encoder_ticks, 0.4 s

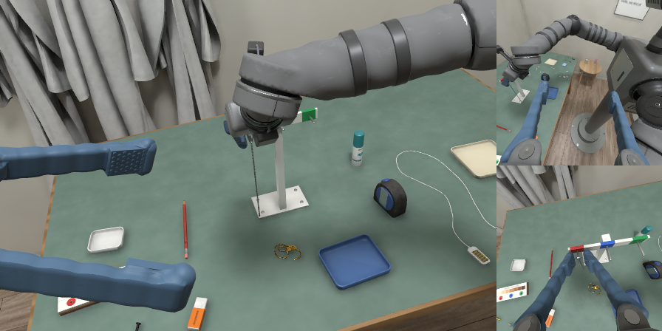R joints 102 -3 -102 77 -144 90 61, 661 122 248, 65 -2 -76, -3 -100 0, 19. L joints 37 53 27 122 -89 130 -59, 293 281 479, 6 -90 -43, -100 -6 0, 124. Camera 72 251 687, 75 -15 -64, -27 -96 -10
3204,2010,889,2919,412,3077,2742,19,2474,2647,2360,3436,1035,3527,1378,124

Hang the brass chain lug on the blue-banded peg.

3216,2025,886,2995,400,3100,2780,19,2475,2667,2323,3411,1034,3532,1455,84
